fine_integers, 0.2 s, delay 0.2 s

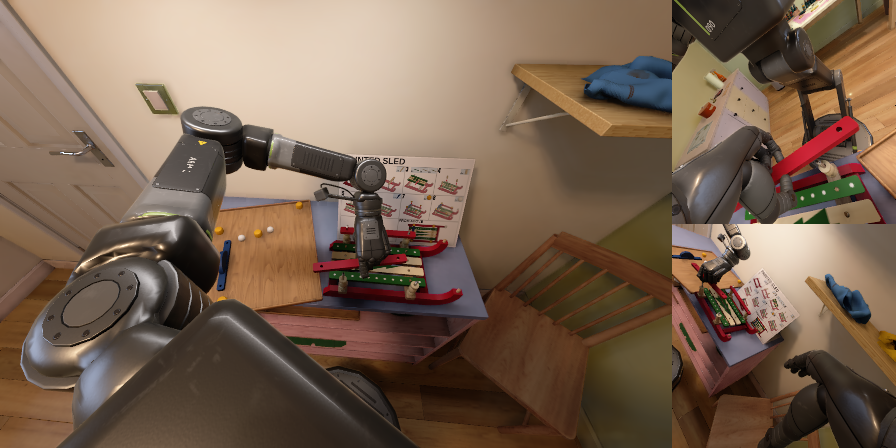R 472 -400 409, 0 0 -100, 57 82 0, 96, tips 15 -12 123, 21 106 124, 4 106 125, -13 107 122, -28 104 102. L 335 158 166, 0 0 -100, 75 66 0, 8, tips 17 -31 106, 18 -63 108, 6 -45 63, -10 -42 56, -22 -42 51. Base. Head 34 49. Camera 58 44 658, 54 37 -75, 57 -82 0
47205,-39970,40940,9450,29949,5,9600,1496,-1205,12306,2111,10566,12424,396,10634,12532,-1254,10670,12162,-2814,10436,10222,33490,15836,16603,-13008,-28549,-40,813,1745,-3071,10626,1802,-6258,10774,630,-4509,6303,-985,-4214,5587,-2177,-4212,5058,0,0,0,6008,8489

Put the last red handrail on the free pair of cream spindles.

47175,-40114,40901,9453,29952,25,9600,1492,-1200,12307,2113,10562,12425,393,10631,12533,-1256,10666,12164,-2816,10434,10224,35575,10276,14728,-15879,-27077,33,0,1745,-3534,10392,1892,-5668,10559,633,-4444,6291,-1038,-4163,5650,-2106,-4135,5112,4,-2,-1,5986,8487
